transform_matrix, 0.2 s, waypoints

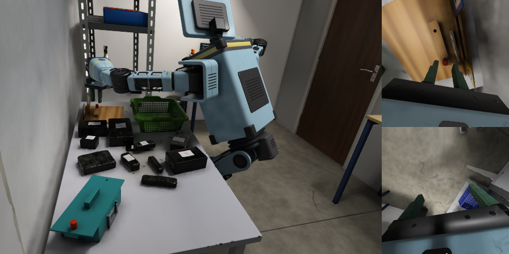R 384 -416 976, 0 0 -100, 0 100 0, 110. L 663 349 826, 0 0 -100, 95 32 0, 33. Base. Camera -540 1186 1343, 49 -76 -41, -81 -58 11
right matrix: -1.000 0.000 0.000 0.384 0.000 1.000 0.000 -0.416 0.000 0.000 -1.000 0.976; gripper: 0.110
left matrix: -0.317 0.948 -0.003 0.663 0.948 0.317 -0.003 0.349 -0.002 -0.004 -1.000 0.826; gripper: 0.033
base: 0.000 0.000 0.000

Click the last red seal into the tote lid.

left matrix: -0.300 0.954 -0.007 0.662 0.954 0.300 -0.009 0.349 -0.007 -0.009 -1.000 0.806
